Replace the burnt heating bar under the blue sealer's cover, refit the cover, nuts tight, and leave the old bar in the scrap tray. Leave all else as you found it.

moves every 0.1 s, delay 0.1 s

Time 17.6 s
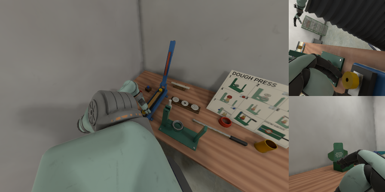C548 R624612184539547579589457482081t513490603i518589604m503590605e521605120 L495639341524596516444500583035t512488605i518440605m504441605e425603304 E568546

L464498490t502493499e484488477
L472498510t505489499
L503499526t501497500
L533500529
L539500512m499506499
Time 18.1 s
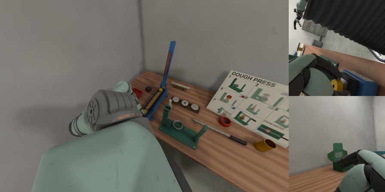C548 R624612185539546580588457482081t513490603i518589604m503590605e523606123 L488639344525595516444501583032t513480604i518439606m504431607e421599301 E568546

L528500491t500501500m500507499e511512500
L505499480m500502500
L487499480
L483499493t499494499m500499500
L488499505t505490500
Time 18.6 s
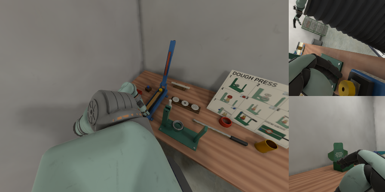C548 R624612185539547579588457482081t513490603i518589604m503590605e522606121 L492639339524596517444500583034t510488605i518440605m503441605e423601300 E568546

L495500507t504490499
Lt503493499
Lt502497500
hold
L500498500500501500500t501499500
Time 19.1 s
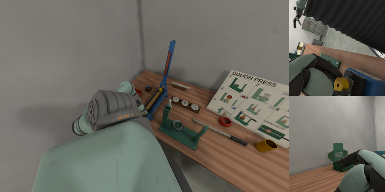C548 R624612185539547579588457482081t513490603i518589604m503590605e522605121 L490639341525596516444500583027t513479604i518440605m503440605e422601301 E568546

L500498500500506500500
L500499500500511500500
L500499500500514500500t501500500
L500498501500515500500t500500499e502495516
L500498501500514500500t499500500
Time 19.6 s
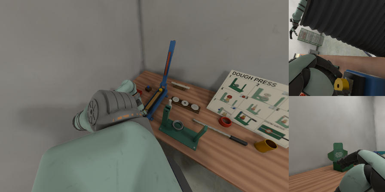C548 R624612185539547579588457482081t513490603i518589604m503590605e522606121 L490639341527596512459500591027t514480604i518440605m503440605e422599306 E568546

L500499500500511500500t499497500i500503500m500503500
L500499500500507500500i500505500m500505500
Lt499499500i500505500m500505500
Lt499502500i500505500m500505500
L501498500500497500500t499499500i500501500m500501500
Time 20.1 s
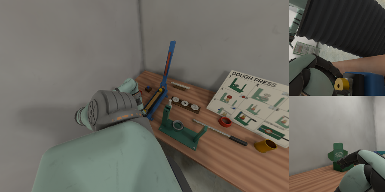C548 R624612185539547579588457482081t513490603i518589604m503590605e522605121 L490639342529595508473500596023t513479605i518444606m503444606e423597312 E568546

L501498499500485500500t500491498i499505498m500502499
L501499499500472500500t501484496i499510497m500504498
L501499499500467500500t502480494i499513496m500506497e501515461
L501498499500469500500
L501496499500481500500t501482495i499513496m501507498
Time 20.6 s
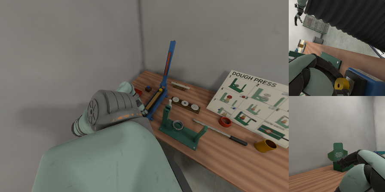C548 R624612185539547579588457482081t513490603i518589604m503590605e522606121 L490639342522596520432500574019t513477604i518445605m503444605e423602296 E568546

L501495500500493500500
Lm501507497
Lt500482494
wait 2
L500498500t500491498i500507498m500504499
L500500500t500500501i501500500m500500501
